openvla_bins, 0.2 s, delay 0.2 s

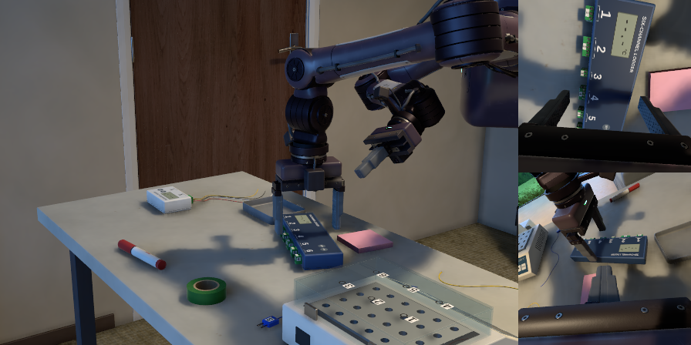R 203 -4 1331, -67 63 -39, -46 6 89, 0. L 89 95 1244, 1 96 27, 97 -7 22, 98. Camera 474, 0 -96 -27

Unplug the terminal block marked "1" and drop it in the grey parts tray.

122 132 125 128 128 128 0 116 124 146 128 59 109 110
